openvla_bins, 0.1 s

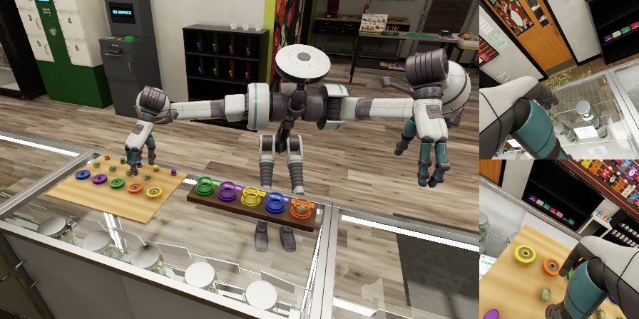R -364 24 1079, -4 85 52, -47 45 -76, 39, tips 21 17 153, 22 99 155, 8 54 93. L 460 12 762, -2 84 54, -1 -54 84, 119, tips 21 14 152, 30 -130 154, 6 -130 154. Base. Camera 678, 2 -84 -54

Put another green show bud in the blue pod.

129 133 130 128 128 128 68 128 129 128 128 127 128 128 128 128 128 128 128 128 128 128 255 128 128 128 128 128 128 128 128 128 128 128 128
